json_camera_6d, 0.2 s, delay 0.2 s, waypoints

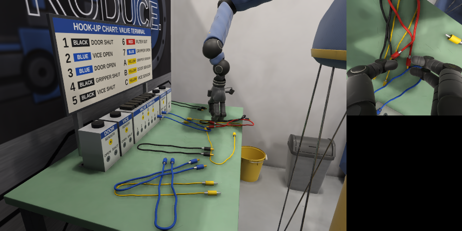R 214 10 1109, -3 88 48, 16 47 -87, 28, tips 0 -26 159, 15 24 160, -15 24 160. Base. Camera 1287, 0 -94 -33
{"arm": {"position": [0.214, 0.010, 1.109], "rotation": [0.987, -0.047, 0.156, 0.160, 0.475, -0.865], "gripper": 0.028, "thumb": [0.000, -0.026, 0.159], "index": [0.015, 0.024, 0.160], "middle": [-0.015, 0.024, 0.160]}, "base": [0.000, 0.000, 0.000]}

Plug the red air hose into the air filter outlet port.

{"arm": {"position": [0.212, 0.022, 1.105], "rotation": [0.986, -0.049, 0.158, 0.162, 0.479, -0.862], "gripper": 0.028, "thumb": [0.000, -0.026, 0.159], "index": [0.015, 0.024, 0.160], "middle": [-0.015, 0.024, 0.160]}, "base": [0.000, 0.000, 0.000]}
